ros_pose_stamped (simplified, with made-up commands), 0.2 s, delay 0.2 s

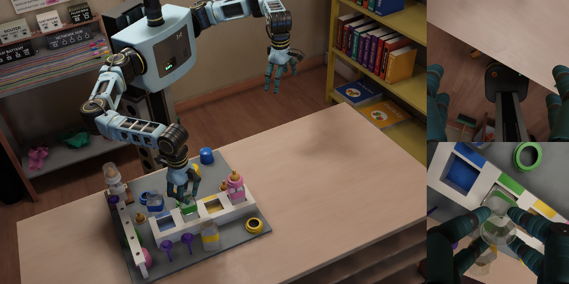R 526 -456 152, 0 0 -100, -5 100 0, 16, tips 19 -15 130, 19 18 130, -19 18 130, -19 -16 131. L 539 91 254, 0 0 -100, 0 -100 0, 112, tips 19 66 131, 19 -66 131, -19 -66 131, -19 66 131. Base. Camera 1221 -1055 1107, -52 56 -64, 79 60 -11
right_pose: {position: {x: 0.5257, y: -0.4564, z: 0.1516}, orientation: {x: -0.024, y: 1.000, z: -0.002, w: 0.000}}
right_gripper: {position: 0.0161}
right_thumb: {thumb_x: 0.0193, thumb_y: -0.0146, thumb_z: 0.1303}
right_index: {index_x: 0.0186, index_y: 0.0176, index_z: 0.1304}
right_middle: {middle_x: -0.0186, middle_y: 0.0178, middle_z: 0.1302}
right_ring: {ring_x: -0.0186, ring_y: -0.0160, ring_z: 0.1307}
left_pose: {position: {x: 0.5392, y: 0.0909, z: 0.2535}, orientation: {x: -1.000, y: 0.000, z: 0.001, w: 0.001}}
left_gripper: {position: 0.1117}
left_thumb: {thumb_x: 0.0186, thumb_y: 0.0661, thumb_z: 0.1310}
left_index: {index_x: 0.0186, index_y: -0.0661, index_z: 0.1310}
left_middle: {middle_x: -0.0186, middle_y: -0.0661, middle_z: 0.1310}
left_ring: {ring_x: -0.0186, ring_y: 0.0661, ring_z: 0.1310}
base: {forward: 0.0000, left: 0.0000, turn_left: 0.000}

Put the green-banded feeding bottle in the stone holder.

right_pose: {position: {x: 0.5258, y: -0.4564, z: 0.1375}, orientation: {x: -0.024, y: 1.000, z: -0.002, w: 0.001}}
right_gripper: {position: 0.0177}
right_thumb: {thumb_x: 0.0192, thumb_y: -0.0169, thumb_z: 0.1304}
right_index: {index_x: 0.0186, index_y: 0.0199, index_z: 0.1304}
right_middle: {middle_x: -0.0186, middle_y: 0.0200, middle_z: 0.1302}
right_ring: {ring_x: -0.0186, ring_y: -0.0183, ring_z: 0.1308}
left_pose: {position: {x: 0.5392, y: 0.0909, z: 0.2535}, orientation: {x: -1.000, y: 0.000, z: 0.000, w: 0.001}}
base: {forward: 0.0000, left: -0.0001, turn_left: 0.000}
